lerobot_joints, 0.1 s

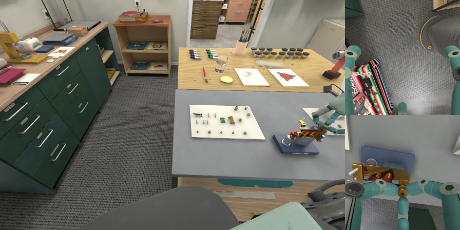R joints 11 112 -42 81 140 -78 128, 266 -699 133, 0 0 -100, -65 -76 0, 16, tips 0 -16 132, 15 7 132, -13 8 132. L joints 3 135 5 100 -79 109 -115, 336 442 398, 0 0 -100, 0 -100 0, 142, tips 0 82 147, 71 -41 147, -71 -41 147. Torso joints 409. Base. Head -18 45. Camera 101 -27 566, 67 -22 -71, -31 -95 0
{"right_j1.pos": 11.1, "right_j2.pos": 111.6, "right_j3.pos": -42.1, "right_j4.pos": 81.1, "right_j5.pos": 140.0, "right_j6.pos": -77.7, "right_j7.pos": 127.6, "right_grip.pos": 11, "right_thumb_x.pos": 0.0, "right_thumb_y.pos": -16.1, "right_thumb_z.pos": 131.9, "right_index_x.pos": 14.6, "right_index_y.pos": 6.5, "right_index_z.pos": 132.1, "right_middle_x.pos": -12.8, "right_middle_y.pos": 8.4, "right_middle_z.pos": 131.9, "left_j1.pos": 3.1, "left_j2.pos": 135.0, "left_j3.pos": 5.0, "left_j4.pos": 99.7, "left_j5.pos": -79.4, "left_j6.pos": 109.1, "left_j7.pos": -114.7, "left_grip.pos": 100, "left_thumb_x.pos": 0.0, "left_thumb_y.pos": 82.0, "left_thumb_z.pos": 146.6, "left_index_x.pos": 71.1, "left_index_y.pos": -41.0, "left_index_z.pos": 146.5, "left_middle_x.pos": -71.1, "left_middle_y.pos": -41.1, "left_middle_z.pos": 146.5, "t1.pos": 408.7, "forward.pos": 0.0, "left.pos": 0.0, "turn_left.pos": 0.0, "pan.pos": -18.1, "tilt.pos": 45.0}

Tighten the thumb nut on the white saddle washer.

{"right_j1.pos": 18.8, "right_j2.pos": 109.0, "right_j3.pos": -43.6, "right_j4.pos": 81.2, "right_j5.pos": 136.7, "right_j6.pos": -83.8, "right_j7.pos": 104.2, "right_grip.pos": 12, "right_thumb_x.pos": 0.0, "right_thumb_y.pos": -16.3, "right_thumb_z.pos": 132.0, "right_index_x.pos": 14.8, "right_index_y.pos": 6.6, "right_index_z.pos": 132.0, "right_middle_x.pos": -14.0, "right_middle_y.pos": 9.1, "right_middle_z.pos": 131.8, "left_j1.pos": 3.2, "left_j2.pos": 135.0, "left_j3.pos": 5.0, "left_j4.pos": 99.7, "left_j5.pos": -79.4, "left_j6.pos": 109.1, "left_j7.pos": -114.7, "left_grip.pos": 100, "left_thumb_x.pos": 0.0, "left_thumb_y.pos": 82.0, "left_thumb_z.pos": 146.6, "left_index_x.pos": 71.1, "left_index_y.pos": -41.0, "left_index_z.pos": 146.5, "left_middle_x.pos": -71.1, "left_middle_y.pos": -41.1, "left_middle_z.pos": 146.5, "t1.pos": 408.4, "forward.pos": 0.1, "left.pos": 0.1, "turn_left.pos": 0.0, "pan.pos": -18.0, "tilt.pos": 45.0}
